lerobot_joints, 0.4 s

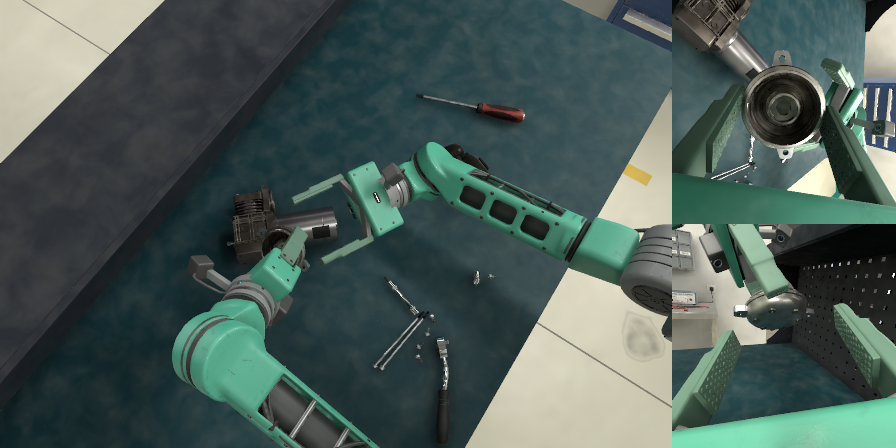R joints -3 -9 72 17 133 -84 78, 582 9 254, 34 91 24, 85 -40 33, 90. L joints -1 3 58 57 79 -112 38, 592 64 267, 30 -68 -67, -30 -74 61, 71. Torso joints 315. Base. Camera 354 202 1033, 24 -27 -93, -79 -61 -3
{"right_j1.pos": -2.8, "right_j2.pos": -8.8, "right_j3.pos": 72.0, "right_j4.pos": 16.9, "right_j5.pos": 132.8, "right_j6.pos": -83.6, "right_j7.pos": 78.3, "right_grip.pos": 87, "left_j1.pos": -1.0, "left_j2.pos": 3.0, "left_j3.pos": 57.8, "left_j4.pos": 56.5, "left_j5.pos": 78.9, "left_j6.pos": -112.2, "left_j7.pos": 38.2, "left_grip.pos": 68, "t1.pos": 314.6, "forward.pos": 0.0, "left.pos": 0.0, "turn_left.pos": 0.0}

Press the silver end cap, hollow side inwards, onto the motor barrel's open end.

{"right_j1.pos": -3.1, "right_j2.pos": -8.3, "right_j3.pos": 71.7, "right_j4.pos": 16.8, "right_j5.pos": 132.8, "right_j6.pos": -83.3, "right_j7.pos": 78.1, "right_grip.pos": 87, "left_j1.pos": -1.6, "left_j2.pos": 4.1, "left_j3.pos": 56.9, "left_j4.pos": 55.9, "left_j5.pos": 79.2, "left_j6.pos": -109.6, "left_j7.pos": 37.5, "left_grip.pos": 56, "t1.pos": 314.6, "forward.pos": 0.0, "left.pos": 0.0, "turn_left.pos": 0.0}
